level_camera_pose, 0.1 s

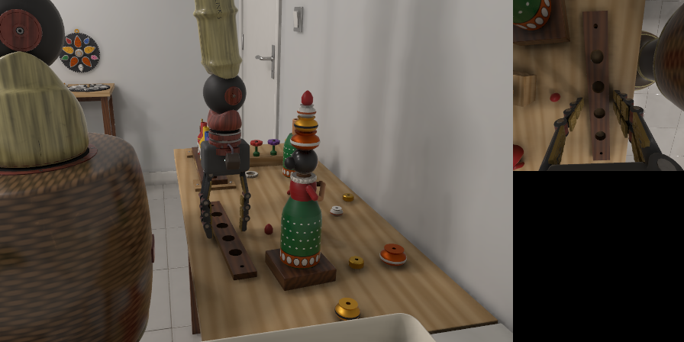R -62 419 842, -1 100 0, -96 -1 -28, 62. Camera 450, 0 34 94, 100 -1 0
R485605460499600500404499472062

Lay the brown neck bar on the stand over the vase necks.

R484607460499600500404499471034
